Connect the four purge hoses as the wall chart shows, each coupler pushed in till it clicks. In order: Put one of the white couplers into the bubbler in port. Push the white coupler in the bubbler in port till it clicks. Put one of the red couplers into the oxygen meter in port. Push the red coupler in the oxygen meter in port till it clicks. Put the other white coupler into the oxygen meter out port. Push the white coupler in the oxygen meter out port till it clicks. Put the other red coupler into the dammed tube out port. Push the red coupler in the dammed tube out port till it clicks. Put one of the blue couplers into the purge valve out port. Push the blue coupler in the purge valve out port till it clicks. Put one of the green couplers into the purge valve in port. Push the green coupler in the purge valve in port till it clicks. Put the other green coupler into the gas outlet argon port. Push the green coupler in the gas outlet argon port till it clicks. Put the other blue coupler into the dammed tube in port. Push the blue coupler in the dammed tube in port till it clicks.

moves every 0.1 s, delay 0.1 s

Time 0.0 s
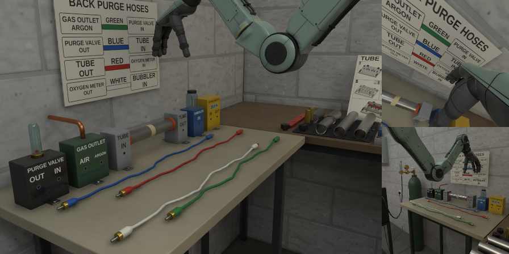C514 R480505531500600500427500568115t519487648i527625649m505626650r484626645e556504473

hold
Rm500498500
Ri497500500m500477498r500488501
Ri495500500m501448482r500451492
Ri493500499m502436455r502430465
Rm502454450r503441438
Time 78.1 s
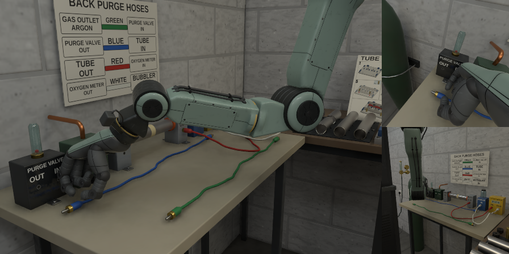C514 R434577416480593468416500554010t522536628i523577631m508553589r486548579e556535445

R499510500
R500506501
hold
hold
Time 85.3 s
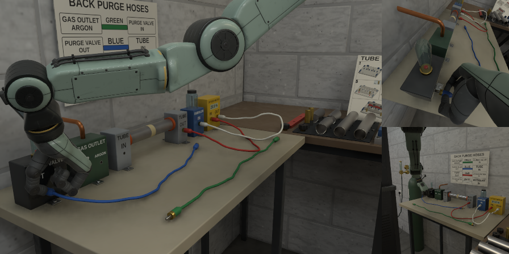C514 R420573414457590496563533571001t522541628i524570631m508554575r486552568e507498423

R502499498
R503498498
R502496498t503509497i502491496r500500499
R499496500t502505498i501494497
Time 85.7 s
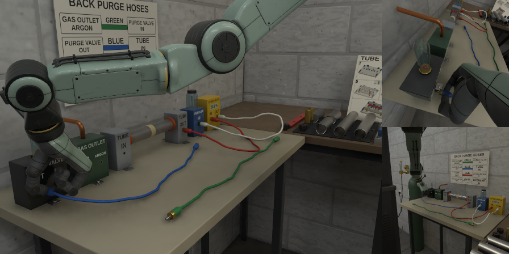C514 R421573414457590496563533570001t522541628i524569631m508554575r486552568e508499423

R497498501
R496499503
R496499503i501494497
hold
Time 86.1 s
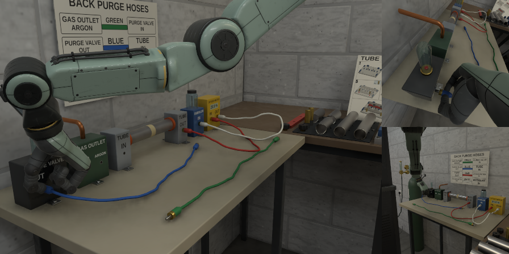C514 R420572414457590496563533570002t523540628i524569631m508554575r486552567e507498423

Rt502507498
Rt502508497i501492496r500500501
Rt502506498i501494497
Rt502508497i501492496
R498500501t502509496i502491495
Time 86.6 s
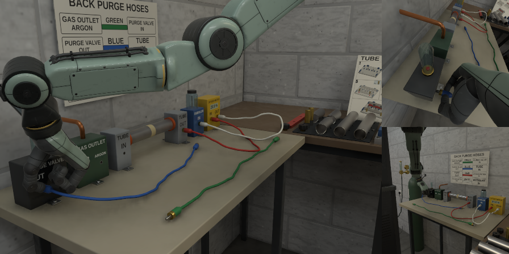C514 R420572414457590496563533571002t522541628i524569631m508554575r486552567e507497423

R497500502t502511496i502490495
R496500503t503512495i502489494
R495500503t503513494i502487493
hold
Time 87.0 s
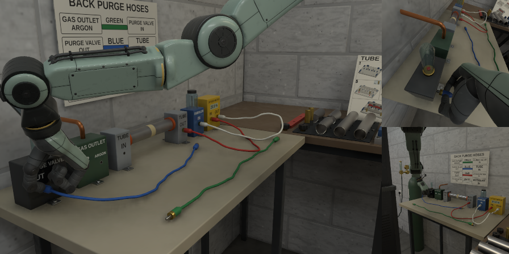C514 R419572415457590496563533571001t522541628i524569631m508554575r486552568e506496423

hold
Rt503509496i502490495
R499499501t501503499i501496499
R502500499500499501500t500499500i500501500
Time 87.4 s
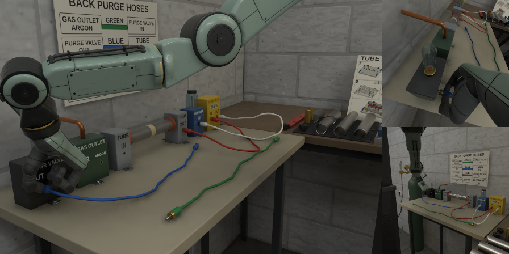C514 R419572415457590496563533571001t522541628i524569631m508554575r486552568e505495423

R504501498500498501500
R508502495501496502500
R511503492503494504500t500499499i500500499
R512504493503493504500t500498500i500502500
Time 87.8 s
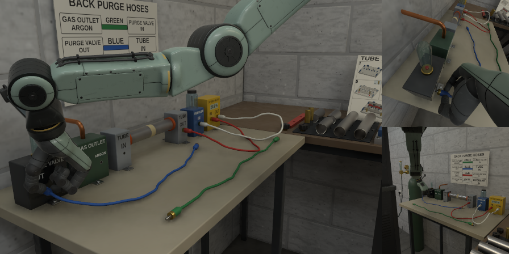C514 R421572414455589495559534574003t522540628i524571631m508554575r486552568e509501423

R509503495502495504500
R505502498501497502500t500499501i499503500m500499505r500498504
Rt500500501m500498508r500499506
R500500500i500501500m500499510r500499506
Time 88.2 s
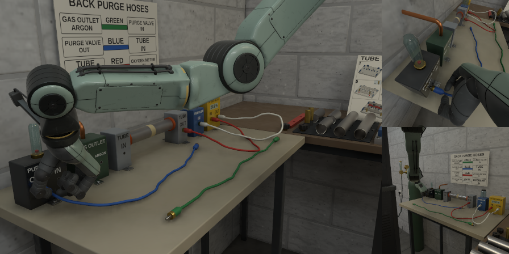C514 R424573412452587494552534578006t522538628i524574631m508553578r486551570e517508423

Rm500500507r500499506
Rt500502500i500498500m500500506r500498507
Rt501505500i501495500r500498505
Ri501495500
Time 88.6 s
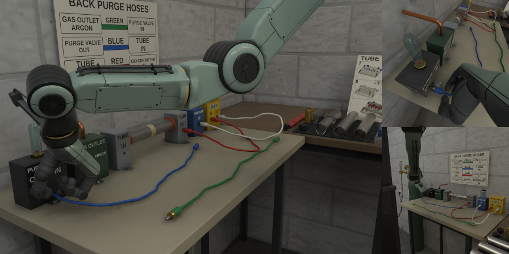C514 R424573412452587494552534578004t522539629i524573631m508552588r486549579e517508423

Rt500504500i500495500
Rt500503500i500495500
Rt500503500i501495500
Rt500503500i501495500
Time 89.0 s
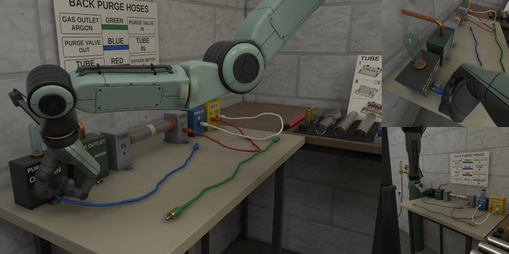C514 R424573412452587494552534578000t522544629i524567631m508552589r486548580e517508423

Rt500504499i501494499
Rt500505499i500498499
Rt500504497i501496497
Rt501509495i502491495m500500497r500500497
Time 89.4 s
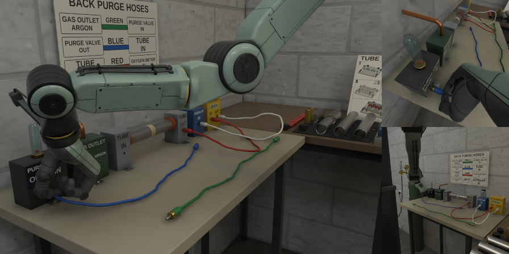C514 R424573412452587494552534578000t523545630i525566632m508552589r486548580e517508423

Rt501511494i502488494m500500496r500500496
hold
Rt501512493i502488493m500500496r500500496
R499500501t501511494i502490494m500500496
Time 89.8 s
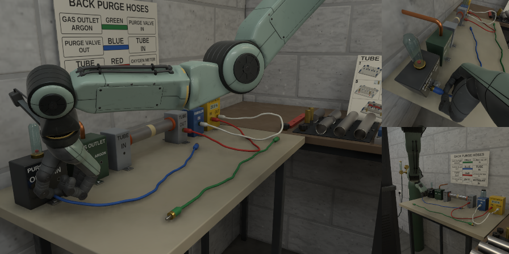C514 R424573412452587494552534578000t523545630i525564631m508552585r486548575e517508423

Rm500500496r500500497
R498499502t501513493i502488493m500500496r500501497
R495498503t501515491i501486491m500500496r500501497
R493498505t501517490i503485490m500500496r500501497
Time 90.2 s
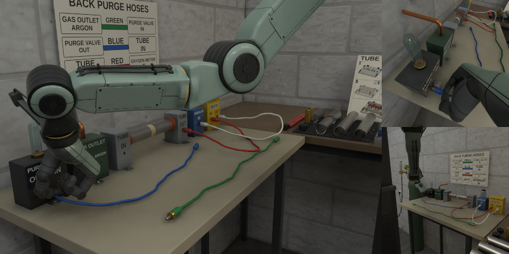C514 R424573412452587494552534578000t523546629i525564631m508552580r486549572e517508423

R492497506t502518489i504483489m500501497r500501497
R492497507t503520488i504481488
R492497508t503520487i504481487m500502499r500501498
R493498507r500502499
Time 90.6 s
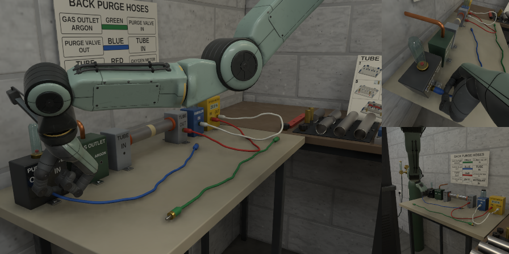C514 R422573413452587494552534579000t522546629i525564631m508553576r486550568e515507423

R493499505
R492501505500501501500
R492501505
R492500505i504481488
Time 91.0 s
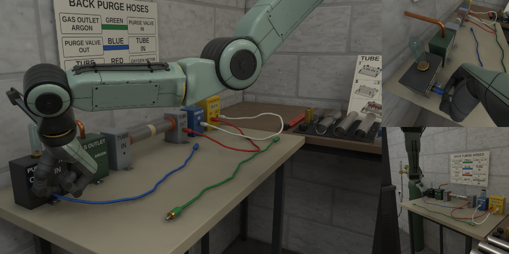C514 R422573413451587495552534578000t522546629i525564630m508554576r486552567e515507424

Rt503520488
R492499505
hold
R492499506
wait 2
R494499505t503518489i504484489m500499501r500499501
R495499504t501507495i501495495m500498505r500498505
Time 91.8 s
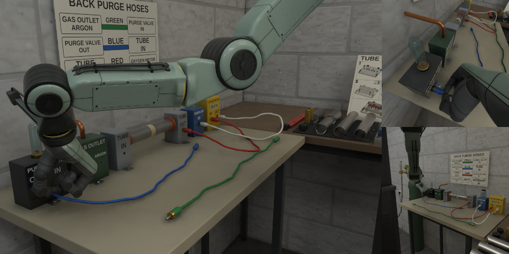C514 R422573413451587495552534578000t522546629i525564630m508554576r486552567e515507424

R498499502t500494500i499508499m500499510r500499506
R500498501t500490500i498513500m499499511r500497509
R502495500t501488501i498513501r500498508
R505493498500499499500i499507501
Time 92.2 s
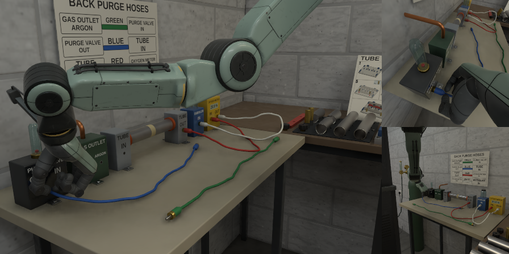C514 R422572413451587495552534578007t522538629i524576630m508552588r486548577e516508424

R508487496500497499500t500498500m500500502
R512483497501494500500i500499500
R518484499502489500500
R523486501502485500500
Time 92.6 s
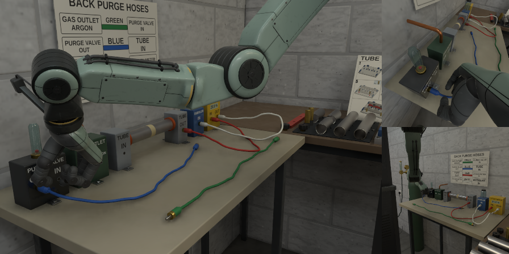C514 R426566412452587492547533582010t522535629i523578630m508552589r486548580e519511424

R526489502502483500500
R527491502503482500500
R527493501504482500500
R527495501504482500500
